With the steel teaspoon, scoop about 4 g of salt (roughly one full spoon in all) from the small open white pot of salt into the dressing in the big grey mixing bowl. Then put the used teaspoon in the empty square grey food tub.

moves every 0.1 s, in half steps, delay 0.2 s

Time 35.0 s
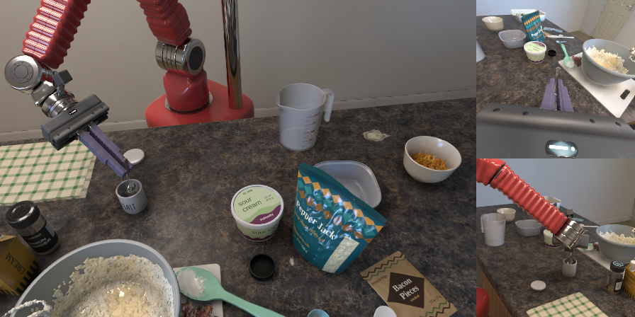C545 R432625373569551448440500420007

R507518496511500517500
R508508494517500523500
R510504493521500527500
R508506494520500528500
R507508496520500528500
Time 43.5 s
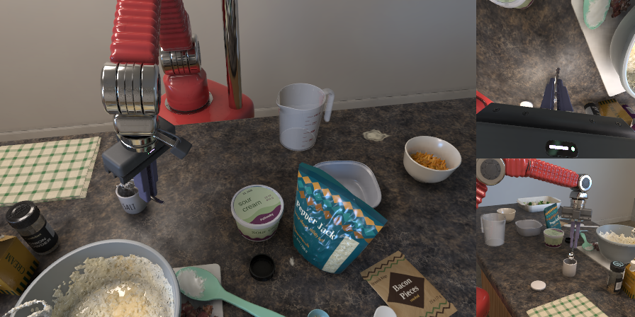C545 R443633364484598511440500420007

hold
hold
hold
hold
hold
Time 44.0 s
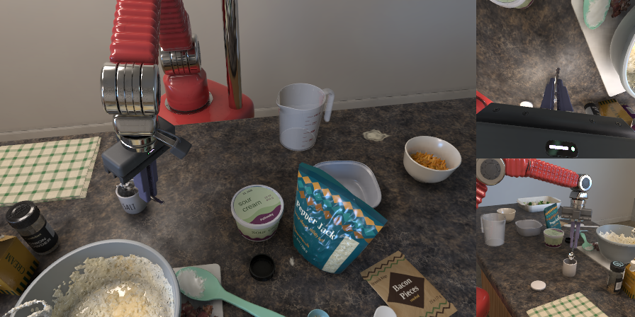C545 R443633364484598511440500420007

hold
hold
hold
hold
hold
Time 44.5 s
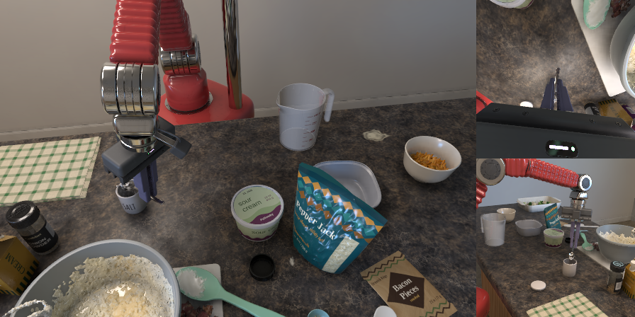C545 R443633364484598511440500420007

hold
hold
hold
hold
hold
